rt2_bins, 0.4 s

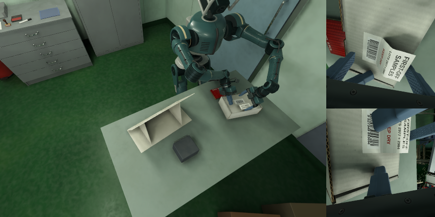R 474 0 90, 69 9 -72, 71 10 69, 0. L 513 70 111, -27 -21 -94, 95 -22 -22, 100. Base. Camera 868 -707 988, -50 23 -83, 41 91 1

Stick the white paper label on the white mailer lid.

0 128 128 128 128 128 128 254 122 129 148 131 141 128 49 128 128 128
